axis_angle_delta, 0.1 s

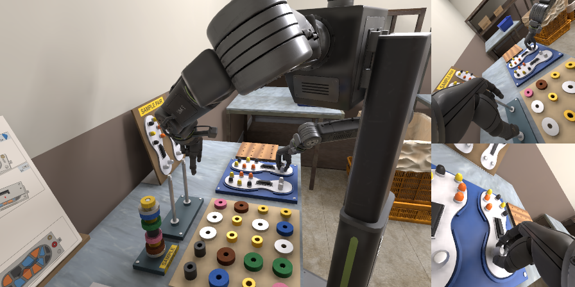R 221 -107 42, 0 0 -100, 96 -27 1, 10, tips 14 26 104, 20 51 106, 5 46 105, -9 36 47, -18 35 43. L 262 342 238, 0 0 -100, -54 84 0, 38, tips 13 -5 104, 12 -73 105, 5 -36 63, -9 -33 55, -18 -33 50. Base. Camera -195 779 572, 61 -69 -40, -76 -65 -3

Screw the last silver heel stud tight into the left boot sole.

right position: -0.1 0.3 0.1; rotation: 0.00 0.00 1.00 31.6; gripper: 1.2; thumb: -0.1 -0.2 0.0; index: -0.1 0.1 0.0; middle: 0.0 0.1 0.0; ring: 0.0 0.0 0.0; little: 0.0 0.0 0.0
left position: 0.0 -0.1 0.0; rotation: 0.60 0.80 0.02 0.1; gripper: 3.7; thumb: 0.0 0.1 0.0; index: 0.0 -0.1 0.0; middle: 0.0 0.0 0.0; ring: 0.0 0.0 0.0; little: 0.0 0.0 0.0
base: 0.0 0.0 0.0
